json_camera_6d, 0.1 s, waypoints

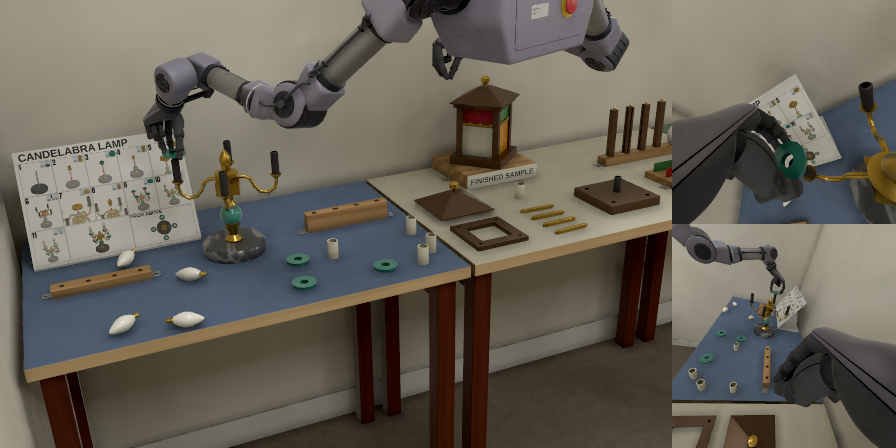R 291 -388 1995, 0 100 8, -100 -1 2, 0, tips 15 41 124, 21 52 125, 5 49 125, -12 41 60, -27 39 55. L -391 -177 1849, 5 91 40, 58 30 -76, 51, tips 15 -12 124, 23 -78 126, 5 -77 125, -12 -43 56, -28 -40 51. Base. Camera 831, -5 -92 -40
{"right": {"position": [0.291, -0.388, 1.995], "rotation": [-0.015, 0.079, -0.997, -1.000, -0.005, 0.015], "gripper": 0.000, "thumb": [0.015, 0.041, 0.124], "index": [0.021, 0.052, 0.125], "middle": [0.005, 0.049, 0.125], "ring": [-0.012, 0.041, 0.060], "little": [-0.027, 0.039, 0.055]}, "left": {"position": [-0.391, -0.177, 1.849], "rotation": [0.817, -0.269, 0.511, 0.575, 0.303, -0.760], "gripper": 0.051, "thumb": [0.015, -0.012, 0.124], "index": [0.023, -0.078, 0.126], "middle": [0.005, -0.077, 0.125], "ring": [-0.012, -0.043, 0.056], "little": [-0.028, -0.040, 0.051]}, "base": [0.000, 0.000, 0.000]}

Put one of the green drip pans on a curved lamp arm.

{"right": {"position": [0.291, -0.388, 1.995], "rotation": [-0.023, 0.084, -0.996, -1.000, -0.006, 0.023], "gripper": 0.000, "thumb": [0.015, 0.045, 0.122], "index": [0.021, 0.049, 0.124], "middle": [0.005, 0.049, 0.124], "ring": [-0.011, 0.041, 0.060], "little": [-0.027, 0.039, 0.055]}, "left": {"position": [-0.391, -0.172, 1.850], "rotation": [0.817, -0.265, 0.512, 0.575, 0.302, -0.761], "gripper": 0.036, "thumb": [0.015, -0.023, 0.123], "index": [0.023, -0.072, 0.125], "middle": [0.005, -0.072, 0.124], "ring": [-0.012, -0.042, 0.056], "little": [-0.027, -0.040, 0.051]}, "base": [0.000, 0.000, 0.000]}
